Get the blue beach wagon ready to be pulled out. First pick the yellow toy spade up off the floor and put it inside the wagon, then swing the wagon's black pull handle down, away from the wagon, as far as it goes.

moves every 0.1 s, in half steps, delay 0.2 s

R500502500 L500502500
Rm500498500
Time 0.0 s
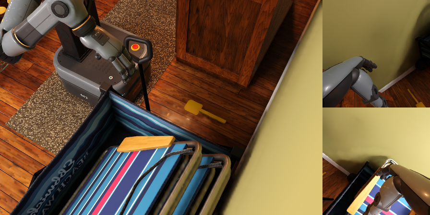C559 R459683402500600500587500450096t517487622i529606624m506607625r482607621e369694426 L546686494499600500414499550096t517513622i529394623m506393625r482393621e484710536

Rm500481499r501490501
Rm500456486r504458495
Ri500499500m500445464r505437468
Rm500459457r504449448
Rr501477454
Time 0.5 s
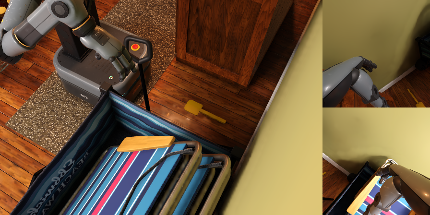C559 R459683402500600500587500450086t517487622i529606624m506573617r485578620e369694426 L546686494499600500414499550096t517513622i529394623m506393625r482393621e484710536

hold
Rm500498494r500500492
Ri500499501m500500495
R510502506498496499500t500506502i499489502r500500499
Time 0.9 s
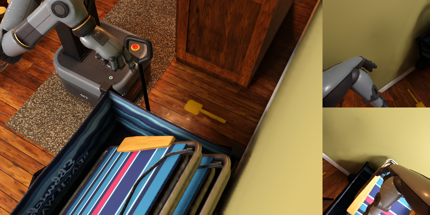C559 R459683402500600500587500450071t517487622i529605624m506544579r487540568e369694426 L546686494499600500414499550096t517513622i529394623m506393625r482393621e484710536

R528502512498488496500t500511502i498484502
R546504520494480494500t500512501i499487500
R563504527492474490500t500511500i499491499
R573506533490468489500t500510500i499491500
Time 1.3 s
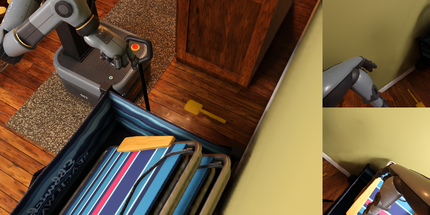C559 R463683403502600499590498456056t517495624i528592626m506544575r487540567e370693426 L546685494499600500414499550096t517513622i529394623m506393625r482393621e484710536

R576510537490466489500t500511500i500495500
R574514543491466488500t500505500i500496500
R573518550491464488500t500503500i500498500
R572524556491464488500t500502500
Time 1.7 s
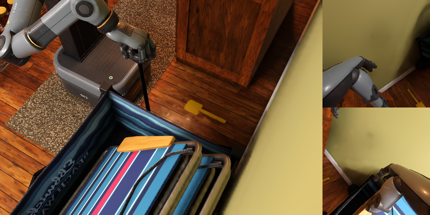C559 R480685412511599492597488481038t517509624i527582625m506544575r487540567e377693423 L546686494499600500414499550096t517513622i529394623m506393625r482393621e484710536

R570530559491466488500t500508500i499490499m500500499r500500499
R565538568491466488500t499500500i500499500m500499500r500501500
R560546577491466488500t500505500i500496500m500499500r500500499
R552552581491468488500t500498500i501505501m500500501r500500501
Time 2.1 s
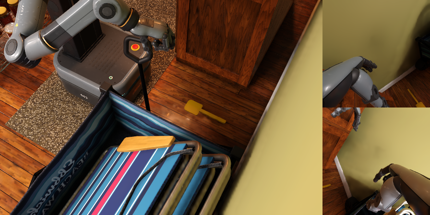C559 R494689423519598489598481504031t517513624i526576625m506544574r487540566e383694422 L546686494499600500414499550096t517513622i529394623m506393625r482393621e484710536

R544556584492470490500
R533562586493474491500i500504500
R526564587493478491500
R517566586495480493500
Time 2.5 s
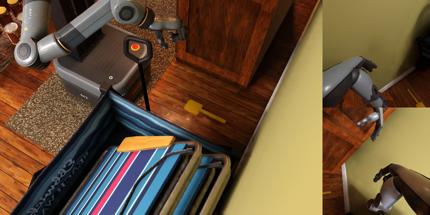C559 R505702442529595489592475530034t517512624i527581625m506544575r487540567e389702425 L546686494499600500414499550096t517513622i529394623m506393625r482393621e484710536

R510568587495482493500
R503570585496486495500
R499572585498488496500e502544536
R494572585498488496500e497546540
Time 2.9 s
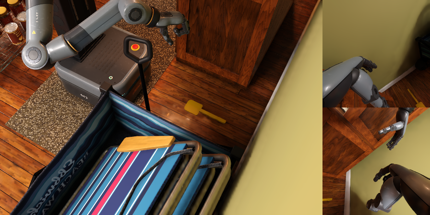C559 R508714458535593489587473542034t517511624i527581625m506544575r487540567e390707429 L546686494499600500414499550096t517513622i529394623m506393625r482393621e484710536

R491572583498490496500
R489572582498490496500
R488572583497490498500
R488572583497492498500
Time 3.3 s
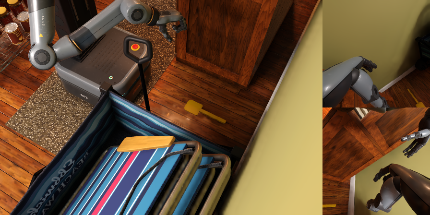C559 R506731478538592490582471550034t517511624i527581625m506544575r487540567e389719440 L546685494499600500414499550096t517513622i529394623m506393625r482393621e484710536

R489572582499492497500
R490568577499492497500
R491564571497492498500
R491556562497492498500
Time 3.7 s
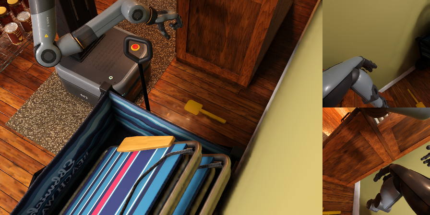C559 R504744494540591491579471554034t517511624i527581625m506544575r487540567e387725448 L546685494499600500414499550096t517513622i529394623m506393625r482393621e484710536

R492548553499494497500
R494538543501496498500
R496530535500496500500
R497520521
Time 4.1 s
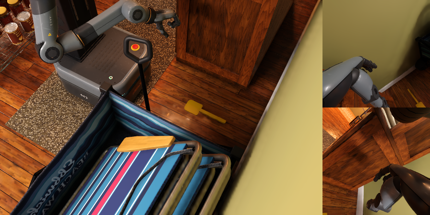C559 R503755508542590491575470559034t517511624i527581625m506544575r487540567e386731458 L546685494499600500414499550096t517513622i529394623m506393625r482393621e484710536

hold
hold
R500502500
hold
hold
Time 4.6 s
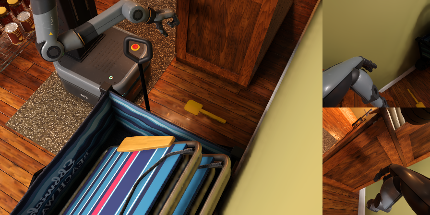C559 R502758510542590492575471560034t517511624i527581625m506544575r487540567e386732460 L546686494499600500414499550096t517513622i529394623m506393625r482393621e484710536

R500504500
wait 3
R500504500 L500504500
R500512500e499508502 L500510500e504504498
R500520500e499518502 L500520500e504514498
R500528500e501528498 L500530500e504522498
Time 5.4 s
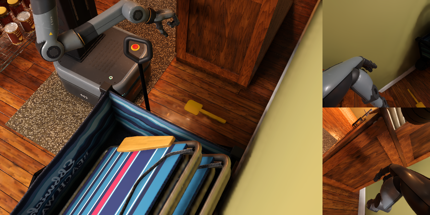C559 R502758510542590492575471560034t517511624i527581625m506544575r487540567e386732460 L546686494499600500414499550096t517513622i529394623m506393625r482393621e484710536

R500536500e502536497 L500536500e504530498
R500544500e501540498 L499544502e504538498
R500552500e500542500 L500550500e500542500
R502556501e499542502 L500554500e497544501
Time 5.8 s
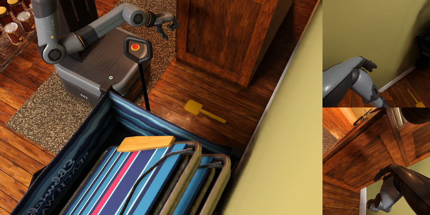C559 R502765510542590492575471560034t517511624i527581625m506544575r487540567e385739461 L546692494499600500414499550096t517513622i529394623m506393625r482393621e484718536

R500550500e500542500 L500550500e500540500
R500542500e501540498 L500544500e504538498
R500540500e502540497 L500542500e504536498
R500544500e501540498 L500544500e502536497
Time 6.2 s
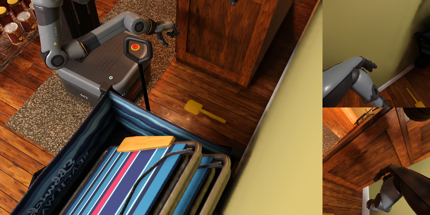C559 R502774511542590492575471560034t517511624i527581625m506544575r487540567e385746461 L546702494499600500414499550096t517513622i529394623m506393625r482393621e484726536

R500542500e501540498 L500542500e504536498
R500540500e501540498 L500540500e505534496
R500542500e501540498 L500542500e504536498
R500542500e501540498 L500542500e504536498
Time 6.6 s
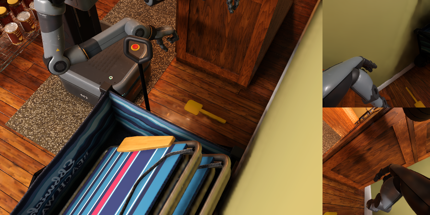C559 R502784510542590492575471560034t517511624i527581625m506544575r487540567e385757461 L546712494499600500414499550096t517513622i529394623m506393625r482393621e484737536

R500542500e502540497 L500542500e504536498
R500544500e501540498 L499544502e502538497
R500544500e501540498 L499544502e504538498
R500542500e501540498 L500542500e505536496
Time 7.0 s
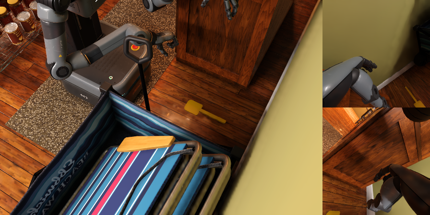C559 R502793510542590492575471560034t517511624i527581625m506544575r487540567e385766461 L546720494499600500414499550096t517513622i529394623m506393625r482393621e483745536

R500542500e501540498 L500542500e504536498
R500542500e501540498 L498542499e504536498
R500544500e501540498 L500544500e504536498
R500542500e502540497 L500540500e505534496
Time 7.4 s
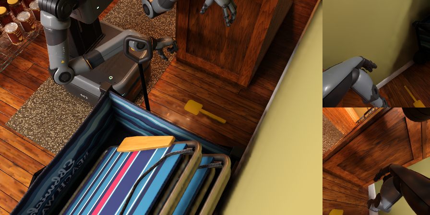C559 R502802510542590492575471560034t517511624i527581625m506544575r487540567e385775461 L546729494499600500414499550096t517513622i529394623m506393625r482393621e483754536

R500542500e502540497 L500542500e505536496
R502544501e501542498 L500544500e504538498
R500544500e501542498 L500544500e504538498
R500542500e501542498 L500542500e505536496
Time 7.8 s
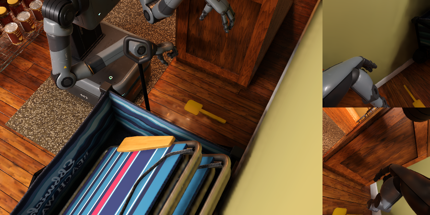C559 R502809510542590492575471560034t517511624i527581625m506544575r487540567e385781461 L546737494499600500414499550096t517513622i529394623m506393625r482393621e484761536

R500542500e501542498 L500544500e504536498
R500544500e501542498 L500546500e503538499
R500546500e501542498 L500544500e504538498
R500542500e502542497 L500540500e505534496
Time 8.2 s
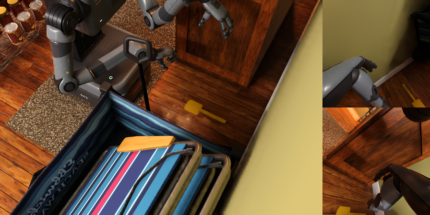C559 R502819510542590492575471560034t517511624i527581625m506544575r487540567e385793461 L546747494499600500414499550096t517513622i529394623m506393625r482393621e484772536

R500532500e503540495 L500532500e509530493
R500522500e503530495 L500524500e509520493
R500514500e502516497 L499514502e505510496
hold
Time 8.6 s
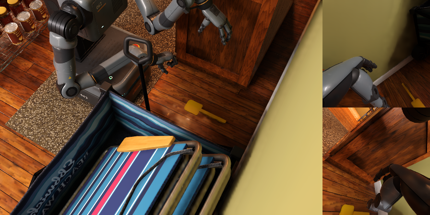C559 R502827510542590492575471560034t517511624i527581625m506544575r487540567e385801460 L546755494499600500414499550096t517513622i529394623m506393625r482393621e484779536

hold
hold
hold
hold
R517516491498500499500t500502500i500499500
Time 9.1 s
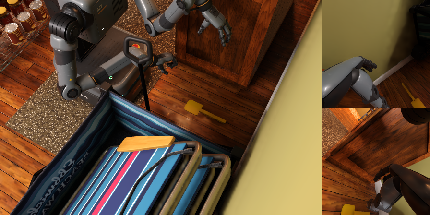C559 R502828510542590492575471560034t517511624i527581625m506544575r487540567e386801460 L546755494499600500414499550096t517513622i529394623m506393625r482393621e484780536

R535528483496500500500t500508499i499492499m500500498r500500498
R555540474493500500500t500502500i500498500m500500499r500500499
R565548468492500502500t500508499i499492499m500500499r500500499
R572554464492500502500t500497500i500503500m500500501r500500501
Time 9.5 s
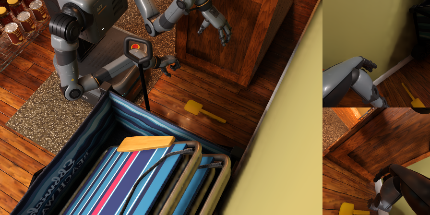C559 R509833507542590489575472561027t517516623i526576625m506544574r487540566e391802460 L546755494499600500414499550096t517513622i529394623m506393625r482393621e484780536

R575556463490500501500
R578558462490500501500
R578558462490500501500
R577558464490500501500
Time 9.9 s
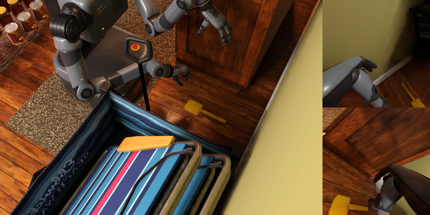C559 R525844499541590482575478562031t517514623i526579625m506544575r487540567e406801459 L546755494499600500414499550096t517513622i529394623m506393625r482393621e484780536

R574556465490500501500
R569552466491500499500
R562548469493500500500
R554542476493500500500
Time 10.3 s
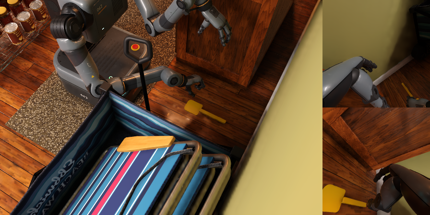C559 R541855490540589476575483564031t517513623i526579625m506544575r487540567e422798462 L546755494499600500414499550096t517513622i529394623m506393625r482393621e484780536

R546536481495500501500
R534528485496500500500
R526520487
R514514492498500499500
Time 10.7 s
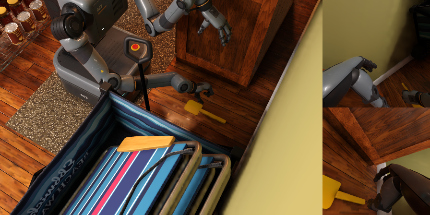C559 R552863485539588472576487564031t517513623i526579625m506544575r487540567e434794467 L546755494499600500414499550096t517513622i529394623m506393625r482393621e484780536

R505506499
hold
hold
R500504500 L500504500
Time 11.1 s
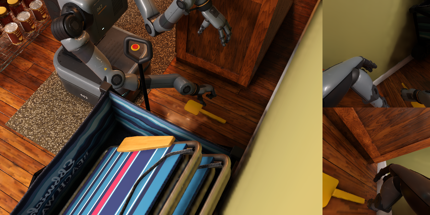C559 R553864484539587471576487564031t517513623i526579625m506544575r487540567e436793469 L546755494499600500414499550096t517513622i529394623m506393625r482393621e484780536

R500510500e499508497 L500510500e504504498
R500524500e499522497 L500524500e504518498
R500540500e499534497 L500540500e504532498
R501552498e502540501 L500552500e500540500
R503554499e503540502 L500552500e500542500
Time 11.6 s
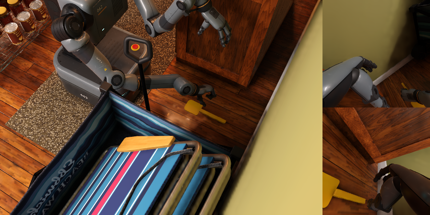C559 R553867484539587471576487564031t517513623i526579625m506544575r487540567e436797469 L546759494499600500414499550096t517513622i529394623m506393625r482393621e484784536

R502548501e501542498 L500546500e501540498
R500544500e498542496 L498544499e504538498
R500542500e499542495 L498542499e504536498
R500544500e499540495 L500542500e504536498
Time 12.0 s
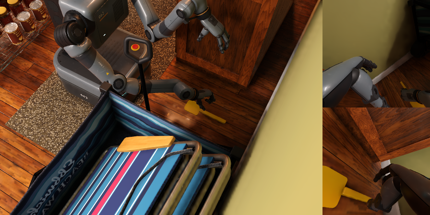C559 R554877484539587471576487564031t517513623i526579625m506544575r487540567e437806470 L546769494499600500414499550096t517513622i529394623m506393625r482393621e484794536

R501542498e499540495 L500540500e505534496
R501542498e499540495 L500542500e504536498
R500538500e497542494 L500540500e505534496
R500528500e494540487 L500528500e510526492
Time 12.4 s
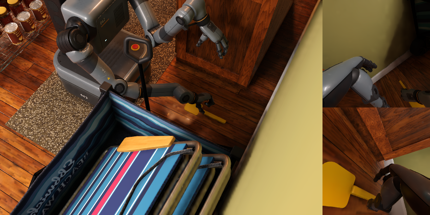C559 R553886484539587471576487564031t517513623i526579625m506544575r487540567e437814470 L546778494499600500414499550096t517513622i529394623m506393625r482393621e484803536

R500514500e495524488 L500512500e509510493
hold
hold
hold
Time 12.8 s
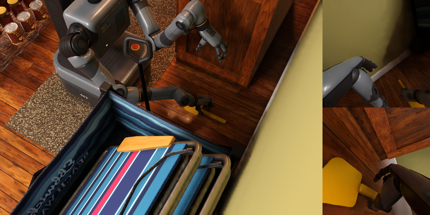C559 R553891484539587471576487564031t517513623i526579625m506544575r487540567e436820468 L546782494499600500414499550096t517513622i529394623m506393625r482393621e484807536

R502504501
Rt500504500i500498500
R500508500t500506500i500495500
R498512499
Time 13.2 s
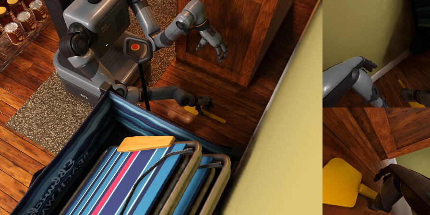C559 R553891484539587471576487564031t517513623i526579625m506544575r487540567e436820469 L546782494499600500414499550096t517513622i529394623m506393625r482393621e484807536

R498516499t500504500i500496500
R498516499t500499500i500499500
R500514500t500508499i499491499m500500499r500500499
R500514500t500501500i500498500m500500499r500499500
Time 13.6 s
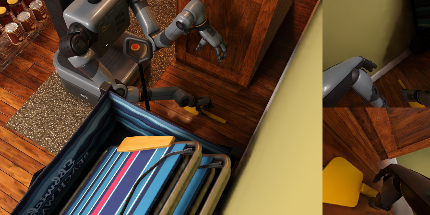C559 R553893484539587471576487564023t517519623i526574625m506544575r487540567e436820470 L546782494499600500414499550096t517513622i529394623m506393625r482393621e484807536

R502514501t500508499i499493499r500500499
R500514500t500499501i500502501m500500501r500500501
R500502500m500500501
Rt501498501
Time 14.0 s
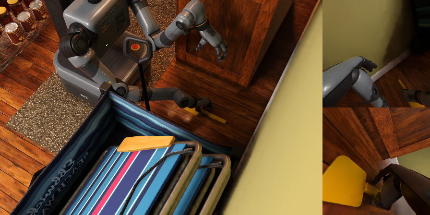C559 R553895484539587471576487564016t516523623i525568624m506544574r487540566e437820472 L546782494499600500414499550096t517513622i529394623m506393625r482393621e484807536

Rt501498500i500501500
hold
Rt501498500
hold
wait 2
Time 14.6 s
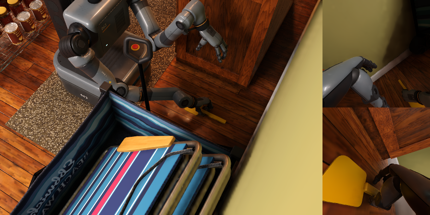C559 R553895484539587471576487564019t517521624i526571625m506544575r487540567e437820471 L546782494499600500414499550096t517513622i529394623m506393625r482393621e484807536

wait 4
R501506498
hold
hold
Rt500501500i500498500
Rt500505500i500495500
Ri500495500
Rt500505500i499494500
R500504500500500500500t501505500i500494500
Rt501505500i500494500
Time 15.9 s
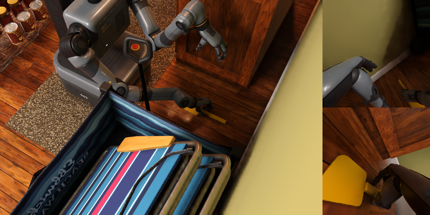C559 R553895484539587471576487564014t516524624i525566625m506544575r487540567e437820471 L546782494499600500414499550096t517513622i529394623m506393625r482393621e484807536

R502504501t501505500i500494500
Rt501502499i500497499r500500499
Rt501506499i499494498m500500498r500500498
Rt501509498i499492497m500500497r500500497
Rt501508498i499494498r500500497
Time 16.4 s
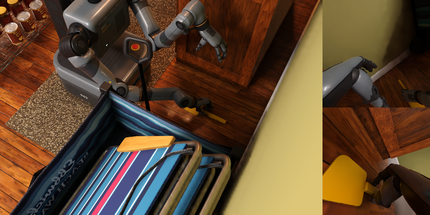C559 R553895484539587471576488564009t516527624i525561625m506544574r487540566e437820471 L546782494499600500414499550096t517513622i529394623m506393625r482393621e484807536

Rt502507498m500500497r500500497
Rt502504499i500497499m500500497r500500497
Rm500500497r500500497
Rm500500497r500501498
hold
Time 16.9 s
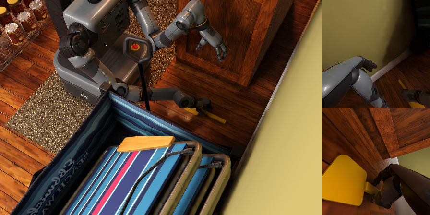C559 R553895484539587471576487564009t516527623i525561625m506544569r487540561e437820471 L546782494499600500414499550096t517513622i529394623m506393625r482393621e484807536

R498502508504502505500
R493500519508504510500
R488498532514508513500
R482494543518510517500
R474496552522510522500
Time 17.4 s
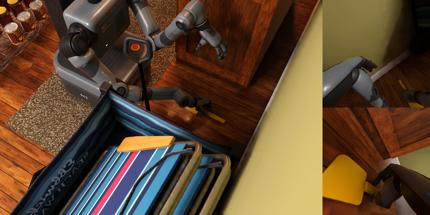C559 R552895486536589473577488563009t517527623i525561625m506544568r487541560e437819471 L546782494499600500414499550096t517513622i529394623m506393625r482393621e484807536

R468498558524510523500t500504499m500500501
R463500559522512522500
R462500557518510520500e488506493
R464502550516508516500e495498481
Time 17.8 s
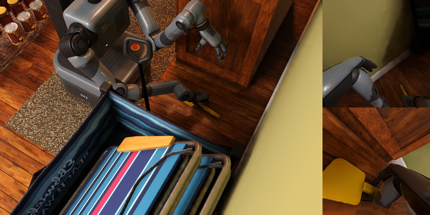C559 R545894499519597487584491554009t517527623i525561625m506544568r487541560e435821471 L546782494499600500414499550096t517513622i529394623m506393625r482393621e484807536

R469502542513506514500e498496480
R474504533512506512500t501505499i500495498e499496481
R480504526509504508500t501504500i500496499m500500499e502494480
R489502515504502505500t501505499i500495498e504494486
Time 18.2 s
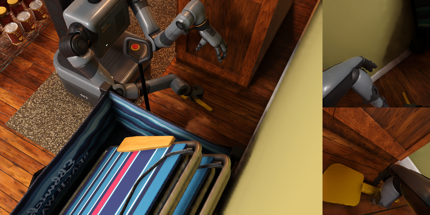C559 R538894508508600496587496549009t516527623i525561625m506544569r487541560e434821469 L546782494499600500414499550096t517513622i529394623m506393625r482393621e484807536

Rt501504499i500497499
Ri500496499
Rm500500501
Rt501503500i500497499
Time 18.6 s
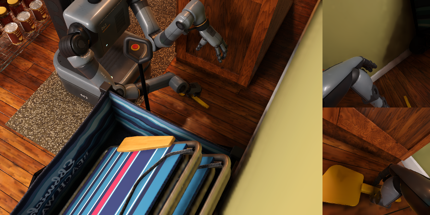C559 R535894512503600500588497547009t516527623i525561625m506544568r487541560e434820467 L546782494499600500414499550096t517513622i529394623m506393625r482393621e484807536

R500504500t500501500i500499500m500500501
Rt500499500i500501500m500500499
R500504500i500501500m500500499
Rt500498500i500502500
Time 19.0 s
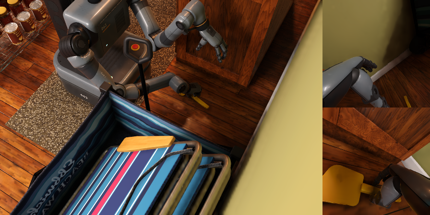C559 R535894512503600500588497547009t516527623i525562625m506544569r487541560e434820467 L546782494499600500414499550096t517513622i529394623m506393625r482393621e484807536

R512498491497498498500t500498500i500502500
R525494477494496494500t500495500i500505500
R538494467490494489500t500490500i501511500m500500503r500499503
R548494458486492487500t500490500i501512500m500500505r500499504
